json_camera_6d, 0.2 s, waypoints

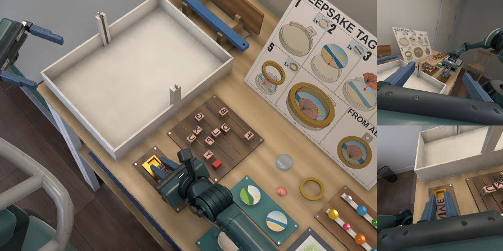R -67 95 1122, -57 -29 77, 73 -60 32, 19. L -305 -136 1010, 94 35 -7, -34 84 -42, 110. Base. Camera 1092, 2 -45 -89
{"right": {"position": [-0.067, 0.095, 1.122], "rotation": [-0.369, -0.745, -0.556, 0.730, -0.602, 0.322], "gripper": 0.019}, "left": {"position": [-0.305, -0.136, 1.010], "rotation": [0.081, -0.415, -0.906, -0.344, 0.842, -0.417], "gripper": 0.110}, "base": [0.000, 0.000, 0.000]}

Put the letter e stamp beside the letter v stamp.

{"right": {"position": [-0.064, 0.099, 1.120], "rotation": [-0.369, -0.744, -0.557, 0.731, -0.602, 0.321], "gripper": 0.000}, "left": {"position": [-0.305, -0.136, 1.010], "rotation": [0.082, -0.415, -0.906, -0.344, 0.842, -0.417], "gripper": 0.110}, "base": [0.000, 0.000, 0.000]}
